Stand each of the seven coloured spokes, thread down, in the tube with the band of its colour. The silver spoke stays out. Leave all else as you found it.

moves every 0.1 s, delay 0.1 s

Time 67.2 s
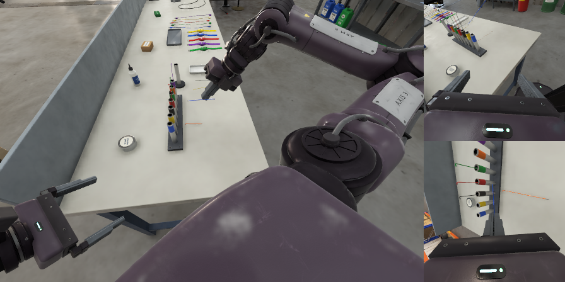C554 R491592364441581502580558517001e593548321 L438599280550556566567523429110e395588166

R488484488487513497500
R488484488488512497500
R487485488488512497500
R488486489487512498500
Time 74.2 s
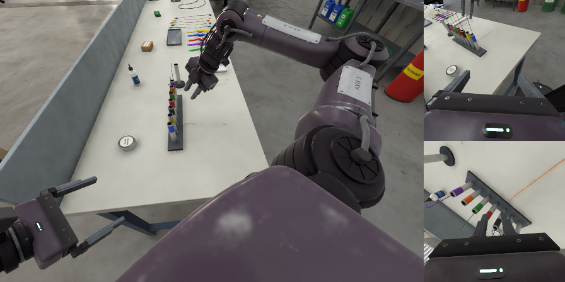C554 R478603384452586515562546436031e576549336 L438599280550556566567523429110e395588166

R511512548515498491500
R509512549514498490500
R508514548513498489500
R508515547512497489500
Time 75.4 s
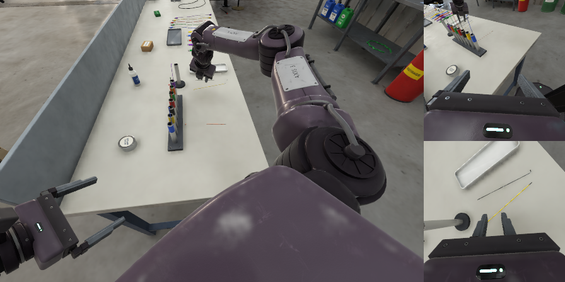C554 R489625440498585553593521469031e540548348 L438599280550556566567523429110e395588166

R500513507504495486500
R500509502503496489500
R501506500501497492500
R500504499501499495500
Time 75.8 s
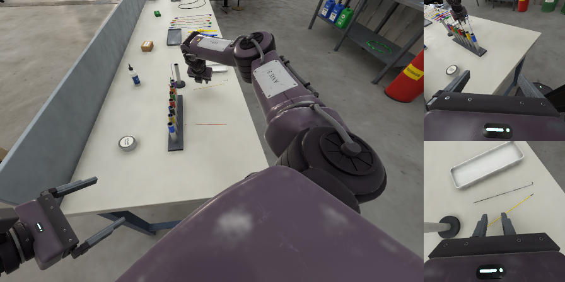C554 R489631444511581557597503476031e527551348 L439599280550556566567523429110e396588165

hold
R500500498500500499500
hold
hold
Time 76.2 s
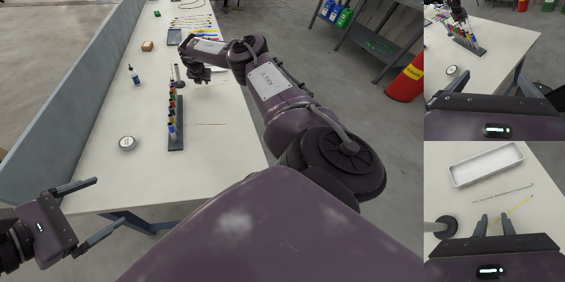C554 R489631444514581557597500477031e523553347 L439599280550556566567523429110e396588165

hold
hold
R501498498
R501498497
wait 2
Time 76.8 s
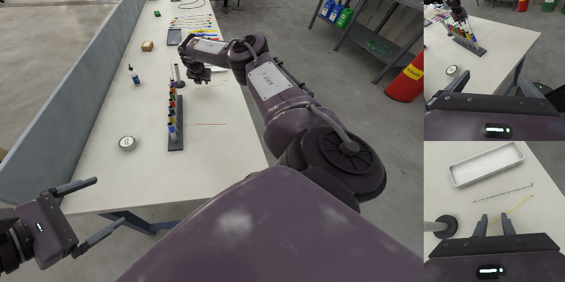C554 R489631444514581557597500477031e523553347 L439599280550556566567523429110e396588165

hold
R501505499
R501512499
R501512498
R501509498
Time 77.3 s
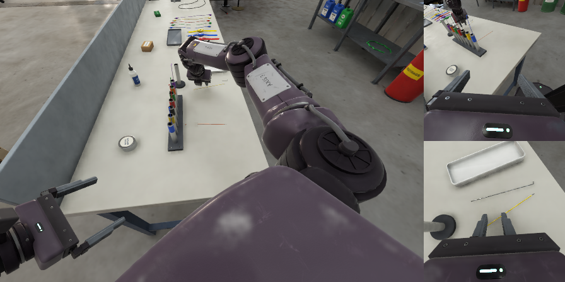C554 R489634444514581557597500477031e522554347 L439599280550556566567523429110e396588166

R501507498
R500505498
hold
hold
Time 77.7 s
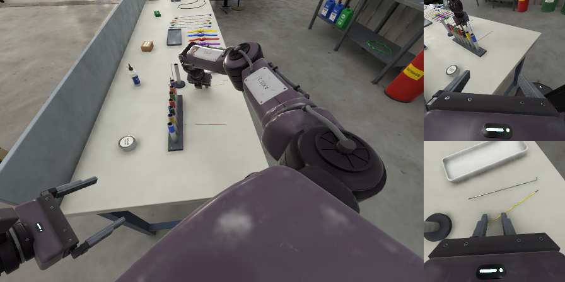C554 R489638444514581557597500477031e521557347 L439599280550556566567523429110e396588166

hold
R502500494
R503499490
R504499488
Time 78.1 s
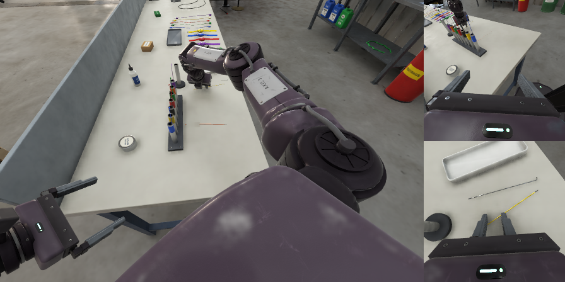C554 R489638444514581558597500477031e522556347 L438599280550556566567523429110e396588166

R505499487
R507499483
R508499481
R510499481
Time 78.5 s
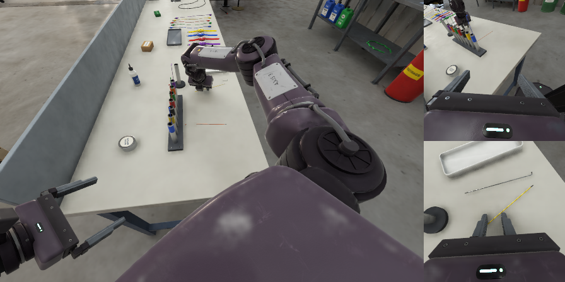C554 R491638438514581557597500477031e530553348 L439599280550556566567523429110e396588165

R511499482
R512499483
R512499483
R513499484
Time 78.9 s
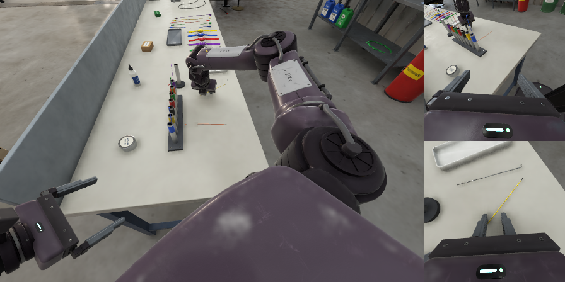C554 R495638431513581557597500477031e540551348 L438599280550556566567523429110e395588166

R514500485
R516500486e516496497
R517500486
R518500487
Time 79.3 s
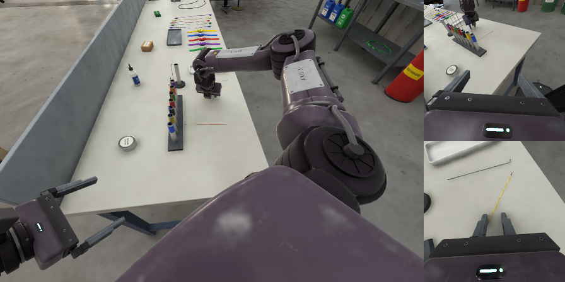C554 R501638424513581558597500477031e549550347 L438599280550556566567523429110e395588166

R519499488
R518500490
R515500493
R512500495
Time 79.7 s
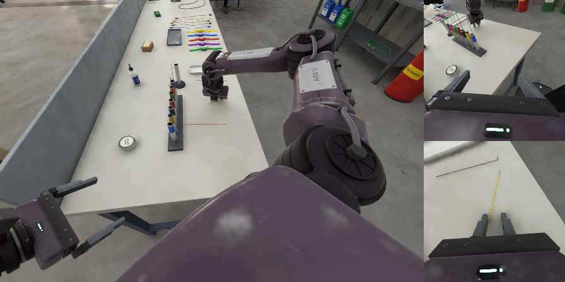C554 R508638419513581558597500477030e558549345 L438599280551556566567523429110e395588166

R508501496
R504501498
R503501498
hold
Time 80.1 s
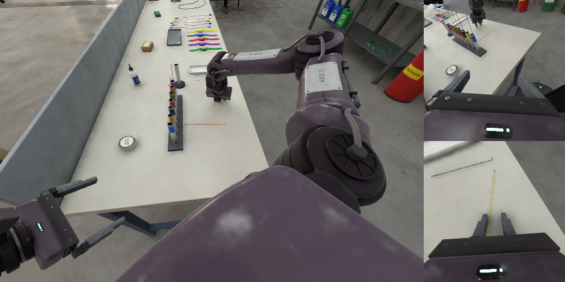C554 R511638418513581558597501477030e561550344 L438599280550556566567523429110e395588166

hold
hold
R502501499500500500470
hold
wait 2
